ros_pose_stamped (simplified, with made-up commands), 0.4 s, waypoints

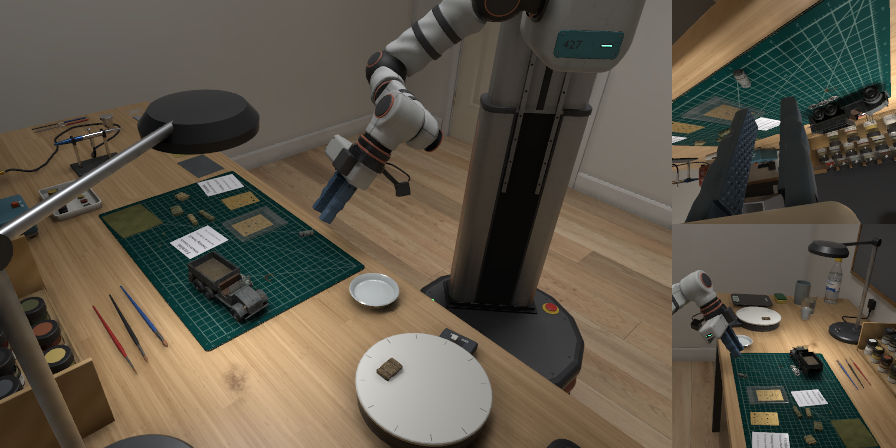R 365 -458 819, 26 -54 -80, 90 44 0, 26. Camera 1108 -378 1296, -83 -7 -55, -9 100 1
pose: {position: {x: 0.3652, y: -0.4579, z: 0.8189}, orientation: {x: 0.503, y: 0.805, z: -0.166, w: 0.268}}
gripper: {position: 0.0262}

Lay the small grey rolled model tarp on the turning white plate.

pose: {position: {x: 0.3440, y: -0.4880, z: 0.7949}, orientation: {x: 0.555, y: 0.770, z: -0.183, w: 0.254}}
